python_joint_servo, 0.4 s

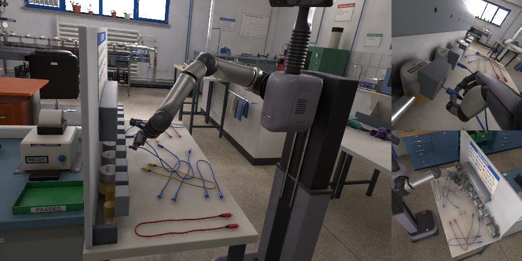R joints 108 0 28 73 92 66 -9, 613 -119 912, 46 -3 -89, -5 -100 0, 2, tips 15 28 90, 16 47 92, 6 38 52, -8 36 47. Torso joints 819. Base. Camera 676 892 1352, -28 -90 -32, -96 26 10
arm.servo_j([1.891, -0.007, 0.487, 1.272, 1.603, 1.157, -0.149])
arm.gripper.move(0.002)
arm.move_thumb(0.015, 0.028, 0.090)
arm.move_index(0.016, 0.047, 0.092)
arm.move_middle(0.006, 0.038, 0.052)
arm.move_ring(-0.008, 0.036, 0.047)
torso.move(0.819)
base.move(0.000, 0.000, 0.000)

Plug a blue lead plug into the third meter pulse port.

arm.servo_j([1.875, -0.012, 0.490, 1.234, 1.608, 1.160, -0.172])
arm.gripper.move(0.000)
arm.move_thumb(0.018, 0.048, 0.078)
arm.move_index(0.020, 0.030, 0.079)
